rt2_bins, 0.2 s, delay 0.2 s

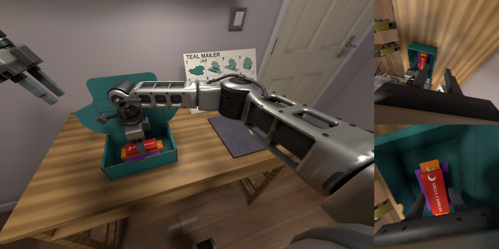R 472 42 53, 0 0 -100, 100 2 0, 57. L 548 233 249, -3 -34 -94, 100 1 -4, 40. Base. Head -17 41. Camera 120 -25 434, 72 -22 -66, -29 -96 0

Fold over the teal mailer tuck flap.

0 122 127 171 140 120 129 123 128 128 128 128 128 128 163 128 128 128 128 128
